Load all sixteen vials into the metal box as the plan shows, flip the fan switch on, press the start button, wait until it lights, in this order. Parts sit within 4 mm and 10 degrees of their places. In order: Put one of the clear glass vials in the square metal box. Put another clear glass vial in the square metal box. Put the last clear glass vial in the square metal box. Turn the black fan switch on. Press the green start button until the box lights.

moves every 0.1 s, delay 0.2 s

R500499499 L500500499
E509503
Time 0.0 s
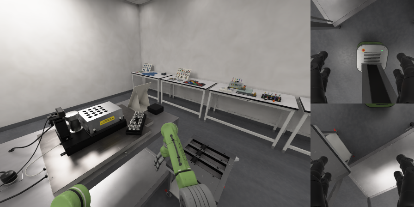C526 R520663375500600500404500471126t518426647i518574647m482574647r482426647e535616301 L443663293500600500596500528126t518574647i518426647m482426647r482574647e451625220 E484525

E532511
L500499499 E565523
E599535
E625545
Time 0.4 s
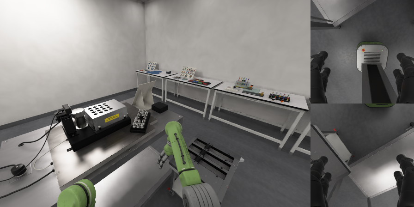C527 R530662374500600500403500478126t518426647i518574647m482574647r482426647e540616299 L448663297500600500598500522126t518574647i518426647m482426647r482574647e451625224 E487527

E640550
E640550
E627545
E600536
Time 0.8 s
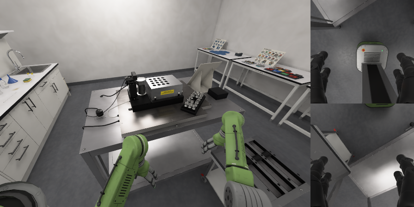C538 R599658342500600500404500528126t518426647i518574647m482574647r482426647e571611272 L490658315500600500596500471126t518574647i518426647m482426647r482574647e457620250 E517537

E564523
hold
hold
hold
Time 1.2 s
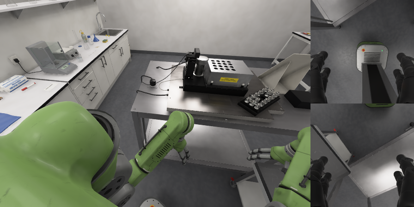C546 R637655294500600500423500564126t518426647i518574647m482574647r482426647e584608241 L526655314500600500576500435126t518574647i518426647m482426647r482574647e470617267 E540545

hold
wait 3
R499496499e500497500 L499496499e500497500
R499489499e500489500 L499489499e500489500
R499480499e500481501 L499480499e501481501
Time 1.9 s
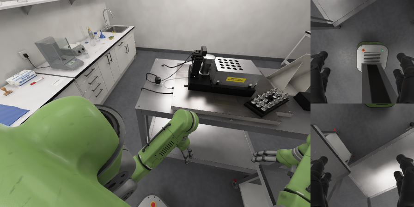C547 R639654291500600500425500566126t518426647i518574647m482574647r482426647e584608239 L528654313500600500575500433126t518574647i518426647m482426647r482574647e471617268 E542546

R499474499e501476501 L499474499e501476501
R499471499e501474501 L499471499e502475501
R499472500e501474501 L499474499e501476501
R499475500e501476501 L499476500e501477501
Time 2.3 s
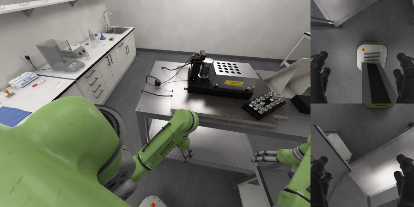C547 R639654291500600500425500566126t518426647i518574647m482574647r482426647e584609239 L528653313500600500575500433126t518574647i518426647m482426647r482574647e471617268 E542546

R499479499e500479500 L499479500e500477500
R499485499e500483500 L500485499e500483500
Le499491500
L499499499
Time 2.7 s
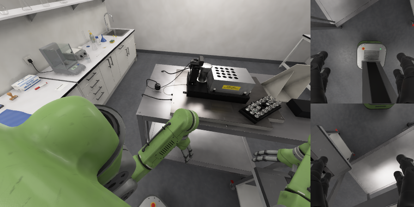C547 R639653291500600500425500566126t518426647i518574647m482574647r482426647e584608239 L528653313500600500575500433126t518574647i518426647m482426647r482574647e471617268 E542546

hold
hold
hold
R500501500503503502500 L499499504502499501500
R500504501505507504500e503499498 L499499509503498502500e506504505
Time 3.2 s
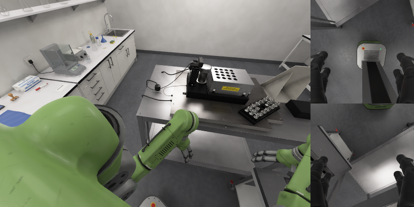C547 R639654291500600500425500566126t518426647i518574647m482574647r482426647e584608239 L528654313500600500575500433126t518574647i518426647m482426647r482574647e471616268 E542546

R499507502508510506500e504503494 L500499513504498503500e509505507
R499509503510513508500 L500499518506497504500
R499510506513518511500 L499496526508495505500
R498509510516521513500 L499493533510494506500
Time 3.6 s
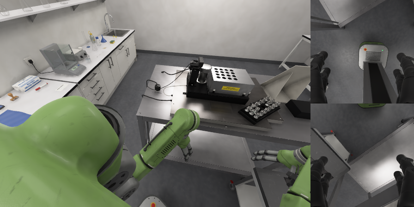C547 R639656292495600506431492572126t518426647i518574647m482574647r482426647e585607238 L529654317497600503576504435126t518574647i518426647m482426647r482574647e473617270 E542546

R498508513517523514500 L498491537511492506500
R497505514517523515500 L497488539511491506500
R497502516517523515500 L496485539511491505500
R497500518516523516500 L495483538510491504500
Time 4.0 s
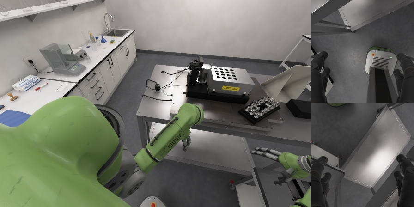C547 R638660297483594530458466584126t518426647i518574647m482574647r482426647e586610233 L528651330488598515580519443126t518574647i518426647m482426647r482574647e479615275 E542546

R497497520516523517500 L493482537509491503500
R497496521516523518500 L492481537508491503500
R497494521515523519500 L490480537508491502500
R497493521515522519500e497504496 L488479536507491501500e514499521
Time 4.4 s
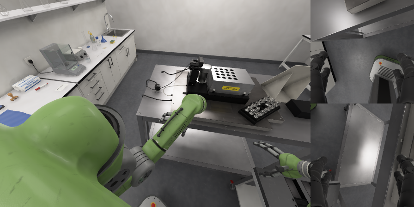C547 R637660305477579557498441581126t518426647i518574647m482574647r482426647e586613229 L526645347479594525585531458126t518574647i518426647m482426647r482574647e486612282 E542546

R497491521515522520500 L485479535506490501500
R496490521515522521500 L484479534505490500500
R496490521514521522500 L481480533505491499500
R496489520514520524500 L480480533505491498500
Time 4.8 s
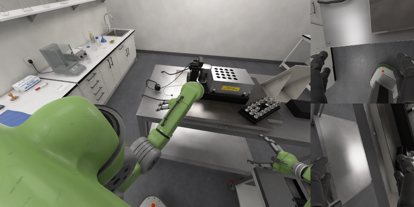C547 R636656315480558579541432561126t518426647i518574647m482574647r482426647e583616226 L521637362472591530589536473126t518574647i518426647m482426647r482574647e491610291 E542546

R496489519515520525500 L478480532504491498500
R495489518515519525500 L477481531503492498500
R495490516514519526500 L475481530503492497500
R494490515514518527500 L474481529503492496500
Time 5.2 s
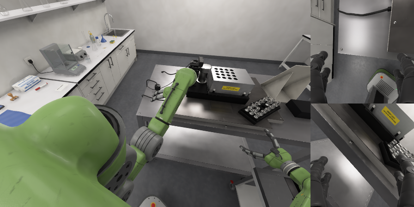C547 R635651325489536593577444530126t518426647i518574647m482574647r482426647e578620224 L513629377470590531593535488126t518574647i518426647m482426647r482574647e493606300 E542546

R493490512515517528500 L473482527503492496500
R492491510515517528500 L472482527503493496500e493488520
R492492508515516529500e480512494 L470482526503493496500e491485518
R491493505515516530500 L469482525503493496500
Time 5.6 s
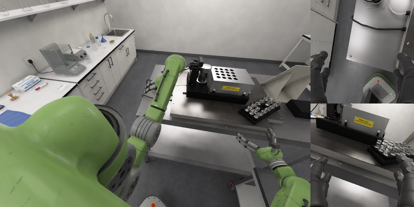C547 R634647331505515599597477499126t518426647i518574647m482574647r482426647e571623222 L503621389470591530595531500126t518574647i518426647m482426647r482574647e492601309 E542546

R490495502515515530500 L469484524503493496500
R490493500516515530500 L469483524504494495500
R490494497517515530500 L468484522503495495500
R490494493517514530500 L467483521503495495500
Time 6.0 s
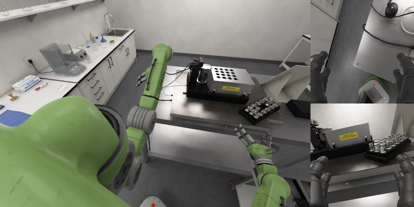C547 R631644334525501597594523476126t518426647i518574647m482574647r482426647e562627219 L490614401472591530596525511126t518574647i518426647m482426647r482574647e487595317 E542546

R491494490517514530500 L466483520504495495500
R491495487517514529500 L466484519504495496500
R491496486516512527500 L469484517503496496500
R492495485516511525500 L472485515503496496500
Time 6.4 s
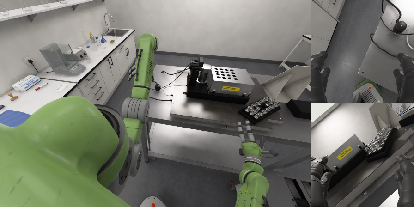C547 R628641332545495589568567469126t518426647i518574647m482574647r482426647e554632214 L476608410477592531596517520126t518574647i518426647m482426647r482574647e481591325 E542546

R494493483516512525500 L471486514503496496500
R495491479518514526500 L468485515504496496500
R495492476519515528500 L466483515504496496500
R495491474520515528500 L464482515504496496500
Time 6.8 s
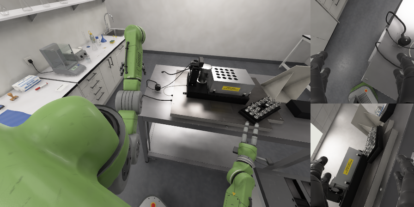C547 R625640326562497579531593479126t518426647i518574647m482574647r482426647e549646208 L464602418480592533596511527126t518574647i518426647m482426647r482574647e474586332 E542546

R495492473520515528500 L464481514504496495500
R495492472521515528500 L464481513505497495500
R495493472520516527500 L464481513505497496500
R495493472520516527500 L465480513505497496500
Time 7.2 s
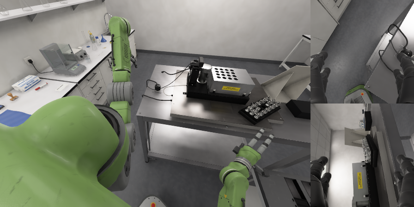C547 R623637315576506565488599504126t518426647i518574647m482574647r482426647e547647204 L449595425484592536594504533126t518574647i518426647m482426647r482574647e466580338 E542546

R495492473520516528500 L465479512505496495500
R494491473521516528500 L465479511505496495500
R492489474521516527500 L465478511505496496500
R491488475520516527500 L466477510506496496500
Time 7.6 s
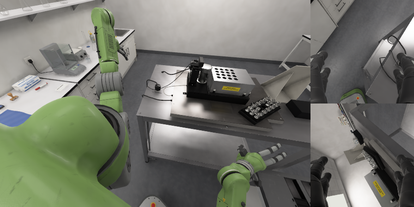C547 R620636304583523551454581538126t518426647i518574647m482574647r482426647e546647202 L434587431488591541593495537126t518574647i518426647m482426647r482574647e456572342 E542546

R491487477520515528500 L469477509506496495500
R491485478520515527500 L472478508506497495500
R491484481518513524500 L478480506505497496500
R492485485515511520500e503493509 L484484504504497497500
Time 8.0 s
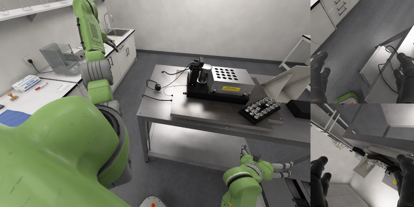C547 R616632294580542544440542568126t518426647i518574647m482574647r482426647e547645203 L420579437492589546590486542126t518574647i518426647m482426647r482574647e447561344 E542546

R495487489512508515500e503493508 L489487503504498498500
R497490492508506510500e502495507 L493491501503499499500
R498494494505503506500e502497505 L495495500502499499500
R500496497502502503500
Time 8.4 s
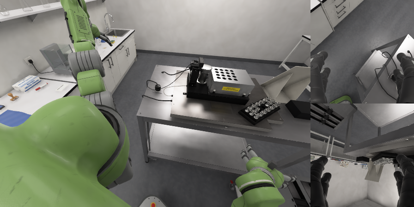C547 R612628288571555544444507583126t518426647i518574647m482574647r482426647e548644205 L412573440495586550587479545126t518574647i518426647m482426647r482574647e442553344 E542546

R501498498 L500498498
R501499498500500500500
hold
hold
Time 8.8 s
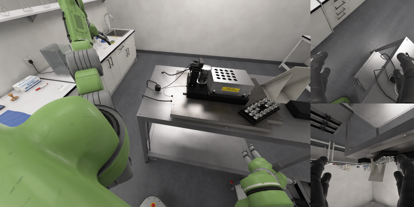C547 R611627287569557544447500585126t518426647i518574647m482574647r482426647e548644207 L411572440495586551586478545126t518574647i518426647m482426647r482574647e441552344 E542546

hold
L500498497
R500499497 L500498496
L501497495
L501498496
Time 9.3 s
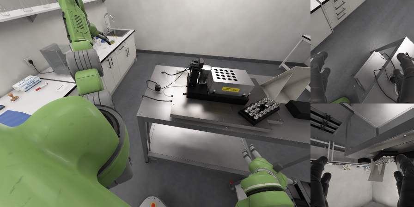C547 R611627287569557544446500584126t518426647i518574647m482574647r482426647e548644206 L411572440495586552586478545126t518574647i518426647m482426647r482574647e441553344 E542546

R501500498
hold
hold
B502500498
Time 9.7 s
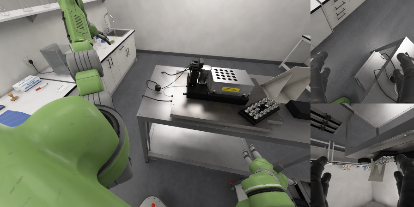C547 R611627286569557544446500584126t518426647i518574647m482574647r482426647e548644206 L411572440495585552586478545126t518574647i518426647m482426647r482574647e441553344 E542546

B506501491
B513502481
B520502471
B528502461
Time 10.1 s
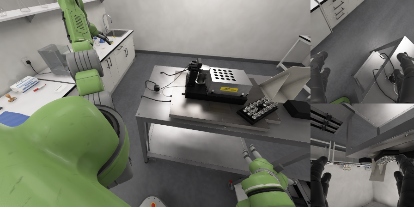C546 R612627287569557544446500584126t518426647i518574647m482574647r482426647e549644207 L411572440495585552586477545126t518574647i518426647m482426647r482574647e441553344 E542546

R504502502 B534503452
B540504444
B545504437
B549503430
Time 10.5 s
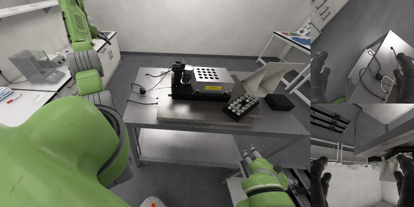C547 R612627287569557544446500584126t518426647i518574647m482574647r482426647e548644206 L411572440495585552586477545126t518574647i518426647m482426647r482574647e438553341 E542546

B552503425
B555503422
B558504418
B559503417
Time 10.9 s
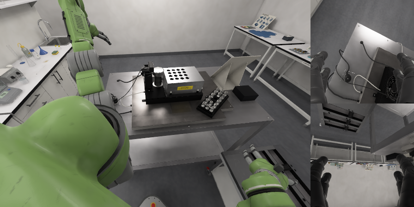C547 R612627286569557544446500584126t518426647i518574647m482574647r482426647e548644205 L411572440495586551586478545126t518574647i518426647m482426647r482574647e437553339 E542546

B559503416
B558503418
B556504420
B553504424
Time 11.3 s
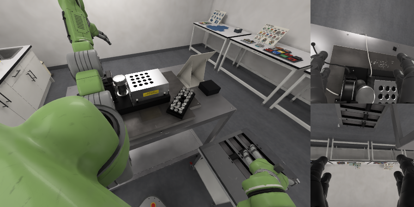C547 R612627286569557544446500584126t518426647i518574647m482574647r482426647e547644204 L411572439495586551586478545126t518574647i518426647m482426647r482574647e436553338 E542546

B550503428
B546503434
B541503442
B535503450
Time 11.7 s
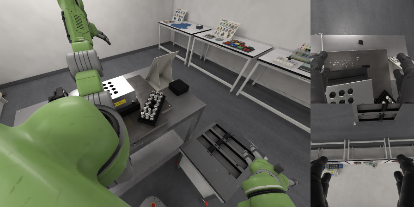C547 R611627286569557544446500584126t518426647i518574647m482574647r482426647e547644204 L411572439495586551586478545126t518574647i518426647m482426647r482574647e437553339 E542546

B529503458
B523503468
B516502478
B508501488
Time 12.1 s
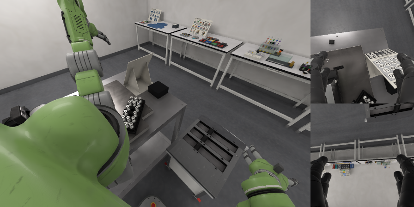C547 R611627286569557544446500584126t518426647i518574647m482574647r482426647e546644204 L410572439495586551586478545126t518574647i518426647m482426647r482574647e438553341 E542546

B506501495
B513505495
B525510491
B535514486
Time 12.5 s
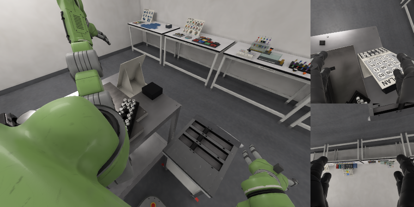C547 R611627286569557544446500584126t518426647i518574647m482574647r482426647e548644205 L410572439495585552586478545126t518574647i518426647m482426647r482574647e440553343 E542546

B540516485
B537515486
B527510490
B513505495
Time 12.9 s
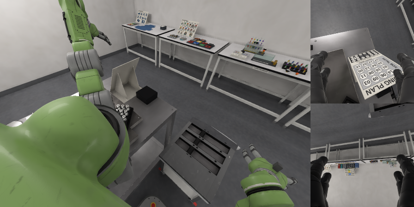C547 R612627287569557544446500584126t518426647i518574647m482574647r482426647e548644205 L411572440495586552587478545126t518574647i518426647m482426647r482574647e440553342 E542546

hold
hold
hold
hold
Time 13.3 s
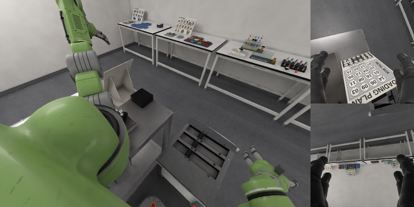C547 R610627284569557544446500584126t518426647i518574647m482574647r482426647e546644202 L410572438495586551586478545126t518574647i518426647m482426647r482574647e439553340 E542546

hold
hold
hold
hold
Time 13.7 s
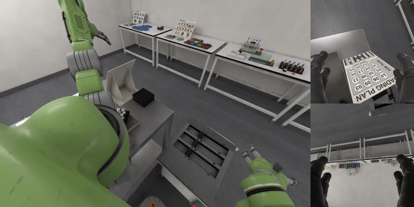C546 R611627287569557544446500584126t518426647i518574647m482574647r482426647e548644207 L411572440495585552586478545126t518574647i518426647m482426647r482574647e441553345 E542546

hold
hold
L501498496 B499499503
B497497511
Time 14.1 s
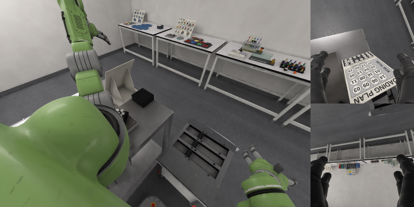C547 R611627286569557544446500584126t518426647i518574647m482574647r482426647e548644206 L411572439495586552586478545126t518574647i518426647m482426647r482574647e441553343 E542546

R502501502 B493493524
B489489539
B485485551
B482482561
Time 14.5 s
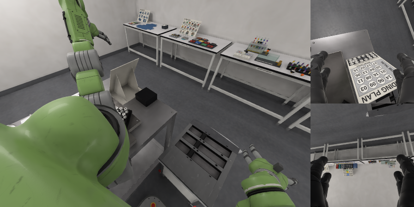C547 R611627286569558544446500584126t518426647i518574647m482574647r482426647e547644205 L411573439495586551587478545126t518574647i518426647m482426647r482574647e442553344 E542546

B480479569
B479478575
B478477577
L504500500 B479477575
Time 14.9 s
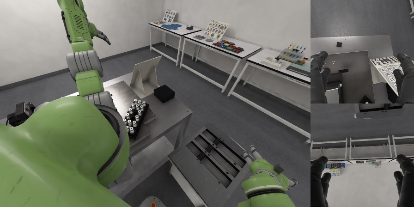C547 R612626286569557544446500584126t518426647i518574647m482574647r482426647e548644206 L411572439495585552586478545126t518574647i518426647m482426647r482574647e445553347 E542546

B480478572
B482481567
B484484558
B486486547
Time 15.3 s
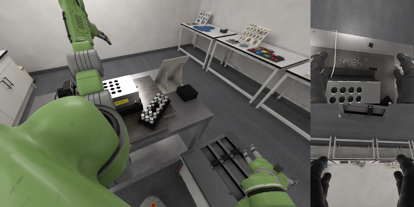C547 R612627287569557544447500584126t518426647i518574647m482574647r482426647e548644207 L411572440495585552587478545126t518574647i518426647m482426647r482574647e445553347 E542546

B489490534
B494494520
hold
hold
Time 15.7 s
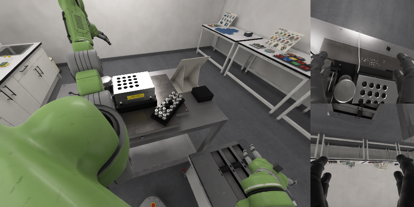C546 R612627287569557544446500584126t518426647i518574647m482574647r482426647e549644208 L411572440495585552586477545126t518574647i518426647m482426647r482574647e443553346 E542546

hold
hold
hold
hold
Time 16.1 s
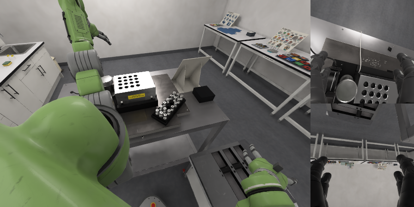C547 R611627287569557544446500584126t518426647i518574647m482574647r482426647e548644206 L411572440495586551587478545126t518574647i518426647m482426647r482574647e441553343 E542546

hold
hold
hold
hold
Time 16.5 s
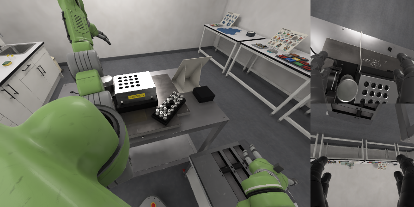C547 R611627286569557544446500584126t518426647i518574647m482574647r482426647e548644206 L411572440495585552586478545126t518574647i518426647m482426647r482574647e441553344 E542546

L504500496t500498500i500502500m500502500r500498500
L508501492t500493500i500507500m500507500r500493500
L515502486500501501500t500488500i500512500m500512500r500488500
L522504481500501502500t500489500i500511500m500511500r500489500
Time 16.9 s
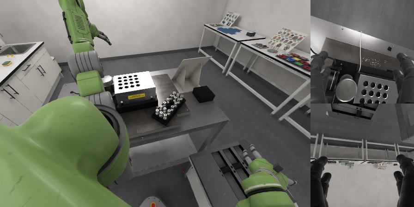C547 R611627286569557544446500584126t518426647i518574647m482574647r482426647e548644206 L412572439495586552586478545126t518573647i518427647m482427647r482573647e441554343 E542546

L530508477499501502500t500491500i500511500m500511500r500489500
L536511474498501502500t500494500i500511500m500511500r500489500
L538513472498502502500t500495500i500511500m500511500r500489500
L539515472498502502500t500495500i500511500m500511500r500489500
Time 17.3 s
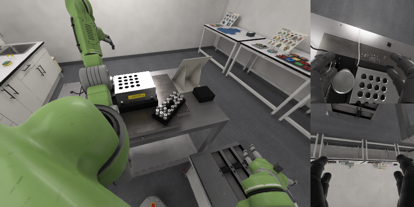C547 R612627287569557544447500584126t518426647i518574647m482574647r482426647e548644206 L422575432493585552588480544102t518559647i518441647m482441647r482559647e446566342 E542546

L538516472498502502500t500494500i500511500m500511500r500489500
L537516472498502502500t500493500i500511500m500511500r500489500
L537517472498502502500t500492500i500512500m500512500r500488500
L537518473498501502500t500491500i500512500m500512500r500488500
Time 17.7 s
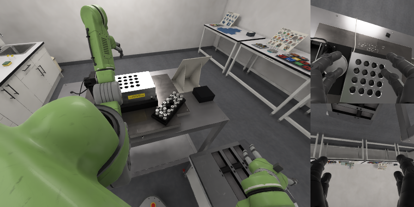C547 R611627287569557544447500585126t518426647i518574647m482574647r482426647e548644206 L438582421492585551589483542082t518553647i518454647m482454647r482546647e455580335 E542546

L537519474498501502500t500491500i500512500m500512500r500488500
L537519474498502503500t500491500i500512500m500512500r500488500
L537520473498502503500t500490500i500512500m500512500r500488500
L537520473498502502500t500488500i500506500m500506500r500494500
